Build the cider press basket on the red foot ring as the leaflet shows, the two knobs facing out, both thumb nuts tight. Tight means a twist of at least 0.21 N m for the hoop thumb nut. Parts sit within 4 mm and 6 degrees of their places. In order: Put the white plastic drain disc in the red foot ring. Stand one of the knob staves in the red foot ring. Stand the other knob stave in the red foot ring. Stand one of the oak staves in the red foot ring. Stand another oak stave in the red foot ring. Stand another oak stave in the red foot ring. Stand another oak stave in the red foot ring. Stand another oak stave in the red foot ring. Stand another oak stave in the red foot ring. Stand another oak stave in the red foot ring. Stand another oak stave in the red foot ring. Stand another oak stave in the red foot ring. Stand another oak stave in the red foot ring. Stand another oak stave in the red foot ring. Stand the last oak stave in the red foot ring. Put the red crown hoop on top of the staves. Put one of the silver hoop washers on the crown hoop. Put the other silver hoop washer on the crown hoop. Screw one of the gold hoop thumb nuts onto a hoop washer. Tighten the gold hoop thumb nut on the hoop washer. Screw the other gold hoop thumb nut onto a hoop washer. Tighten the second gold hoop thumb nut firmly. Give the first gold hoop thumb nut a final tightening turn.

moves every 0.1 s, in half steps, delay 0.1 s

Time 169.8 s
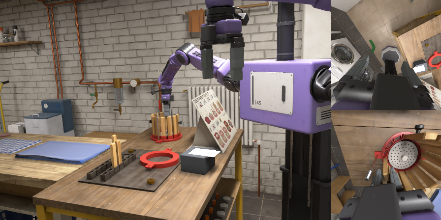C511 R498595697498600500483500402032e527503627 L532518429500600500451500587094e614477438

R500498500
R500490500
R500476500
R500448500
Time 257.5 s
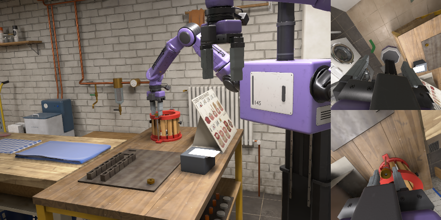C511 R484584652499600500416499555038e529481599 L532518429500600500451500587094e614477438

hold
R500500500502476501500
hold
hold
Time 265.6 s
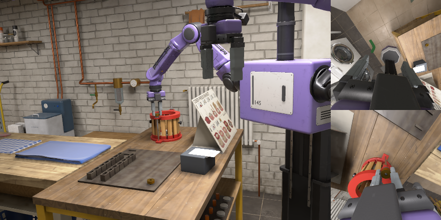C511 R484584652499600500403499474027e535479608 L532518429500600500451500587094e614477438

R500500500500524500500
R500500500500566500500
R500500500500606500500
R500500500500632500500e465514451
R500500500500640500500
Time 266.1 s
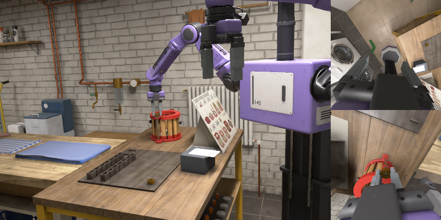C511 R484584652499600500400499500027e533479605 L532518429500600500451500587094e614477438

R500500500500644500500
R500500500500644500500
R500500500500644500500e467522458
R500500500499644502500
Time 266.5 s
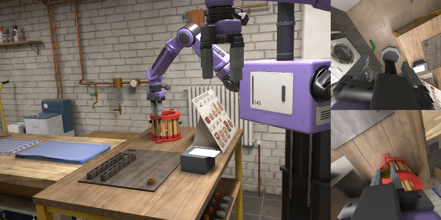C511 R484584652500600500428499569027e528482598 L532518429500600500451500587094e614477438

R500500500499644502500
R500502500499644502500e475526467
R500502500499644502500
R501502498499646502500
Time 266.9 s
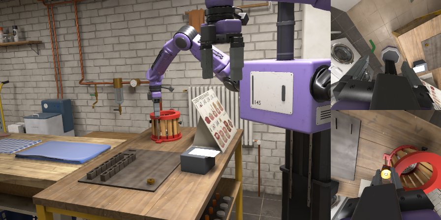C511 R484584653500600501498499600027e523485592 L532518429500600500451500587094e614477438

R501502498499646502500e479524472
R501502498499646502500
R501502498499644502500
R501502498499644502500e483522480
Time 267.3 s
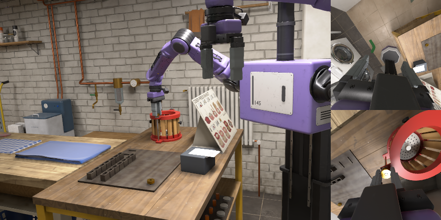C511 R484584653500600501569500572027e520489587 L532518429500600500451500587094e614477438

R501502498499644502500
R501502498499644502500
R501502498499646502500e488518486
R501502498499646502500
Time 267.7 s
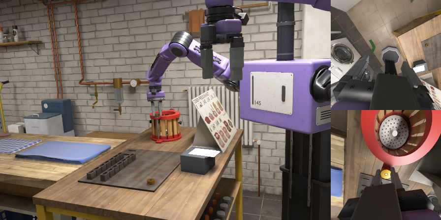C511 R484584653500600501600500502027e518492584 L532518429500600500451500587094e614477438

R501502498499646502500e490518486
R499502497499644502500
R499502497499644502500e491516489
R499502497499644502500
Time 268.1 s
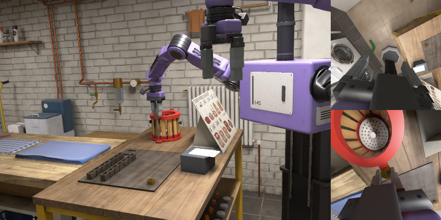C511 R484584653500600500572500431027e516495583 L532518429500600500451500587094e614477438

R498502499499646502500e493514489
R498502499501646503500
R498502499501646503500e493512489
R498502499501620503500
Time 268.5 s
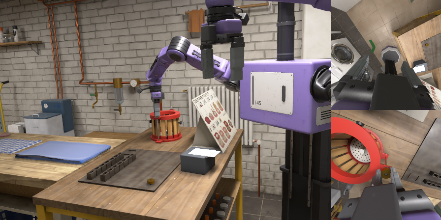C511 R484584653500600500502500400027e515497581 L532518429500600500451500587094e614477438

R498502499499580502500
hold
hold
hold
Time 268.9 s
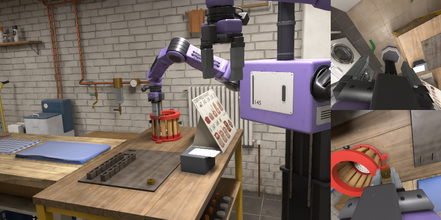C511 R484585652500600500451500413027e514498581 L532518429500600500451500587094e614477438

hold
hold
R498502499500500500511
hold
R500500500
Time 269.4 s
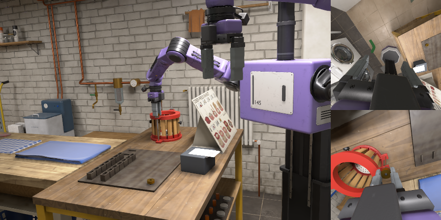C511 R484585652500600500450500414038e514498581 L532518429500600500451500587094e614477438

hold
R502498501499476502500
R502498501500434500500e502498501
R500500500500394500500
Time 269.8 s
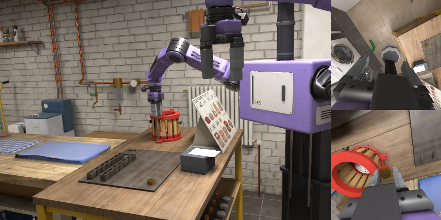C511 R484585652500600500451500413038e514498581 L532518429500600500451500587094e614477438

R500500500502370501500e503494503
R500500500500360500500
R500500500500356500500e506490506
R500500500500354500500
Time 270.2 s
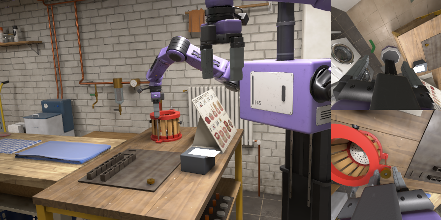C511 R484585652500600500511500401038e515497581 L532518429500600500451500587094e614477438

R500500500500354500500e508488509
R500500500500356500500
R500500500502356501500e508486509
R502500501502356501500
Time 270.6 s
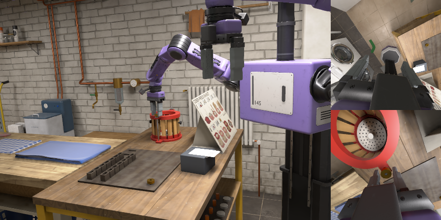C511 R484585652500600500578500437038e516495583 L532518429500600500451500587094e614477438

R503500499500354500500
R502498501501354498500e510484514
R500498500501354498500
R500500500502356501500
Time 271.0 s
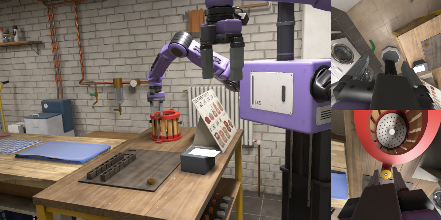C511 R484585652499600500599501511038e518492585 L532518429500600500451500587094e614477438

R498500499500356500500e515480518
R500500500500356500500
R500498500501356498500
R500500500502354501500e518480523
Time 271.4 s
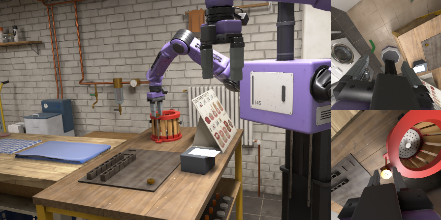C511 R484585652499600500563500578038e520489588 L532518429500600500451500587094e614477438

R500500500502354501500
R502500501502356501500
R501500498501356498500
R501500498501356498500e524480531
